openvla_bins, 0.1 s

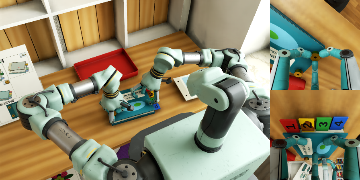R 28 36 1180, -39 68 62, -14 62 -77, 46, tips 0 -31 132, 27 16 132, -27 16 132. L -92 106 1125, 0 63 78, -4 78 -63, 23, tips 0 21 130, 16 -9 129, -16 -10 129. Base. Camera 977, 0 -63 -78

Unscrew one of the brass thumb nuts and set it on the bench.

128 128 128 128 128 128 77 128 130 127 125 126 127 131 126 127 128 128 128 128 128 128 65 128 128 128 129 128 129 127 128 129 128 128 128
